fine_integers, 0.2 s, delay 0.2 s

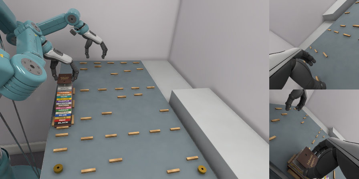R 335 143 93, 0 -1 -100, 100 0 0, 52, tips 17 13 125, 22 81 126, 3 81 126. L 483 359 103, 0 -1 -100, -100 0 0, 66, tips 15 -7 124, 21 -87 126, 4 -87 125. Base. Camera 413 -629 512, 26 81 -52, 97 -24 10
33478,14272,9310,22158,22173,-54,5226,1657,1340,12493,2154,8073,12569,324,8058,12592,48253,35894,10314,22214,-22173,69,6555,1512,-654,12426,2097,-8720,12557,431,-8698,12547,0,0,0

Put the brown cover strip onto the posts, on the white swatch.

33485,14344,8881,22092,22210,-62,3734,1654,1958,12457,2148,7725,12554,328,7721,12550,48248,35888,10319,22212,-22173,74,6540,1493,-654,12421,2094,-8737,12557,435,-8680,12546,1,-1,0
